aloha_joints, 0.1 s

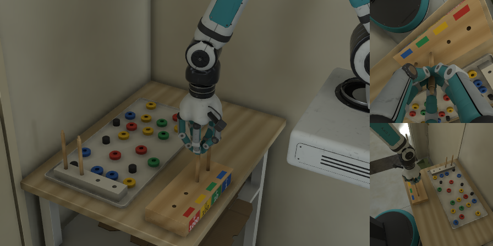R joints -14 23 135 0 22 16, 410 87 147, 0 0 -100, 100 -4 0, 3, tips 0 -10 146, 10 -3 146, 6 8 146, -5 8 147, -9 -3 146. Torso joints 765. Base. Camera -53 1099 915, 38 -76 -53, -89 -46 3
[-0.242, 0.406, 2.359, -0.001, 0.377, 0.285, 0.02, 0.000, -0.010, 0.146, 0.010, -0.003, 0.146, 0.006, 0.008, 0.146, -0.005, 0.008, 0.147, -0.009, -0.003, 0.146, 0.765, 0.000, 0.000, 0.000]

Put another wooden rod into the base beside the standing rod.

[-0.240, 0.421, 2.357, -0.001, 0.364, 0.283, 0.17, 0.000, 0.015, 0.128, -0.024, 0.006, 0.117, -0.014, -0.019, 0.118, 0.016, -0.021, 0.116, 0.024, 0.008, 0.117, 0.765, 0.000, 0.000, 0.000]
